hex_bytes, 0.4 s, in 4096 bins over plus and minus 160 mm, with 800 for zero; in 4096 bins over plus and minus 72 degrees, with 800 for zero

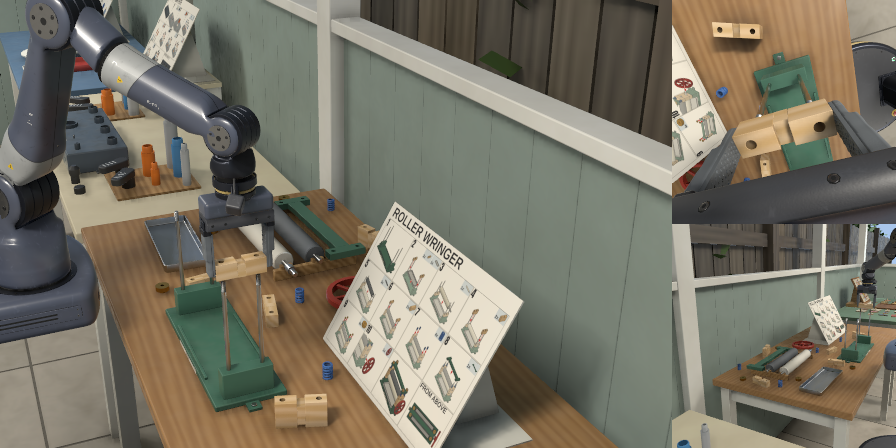R -161 639 1288, 0 100 -1, -92 0 -39, 86. Base. Camera 898, 0 41 91, 100 1 0

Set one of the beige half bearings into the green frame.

8077FF8FF80080080042D800800800
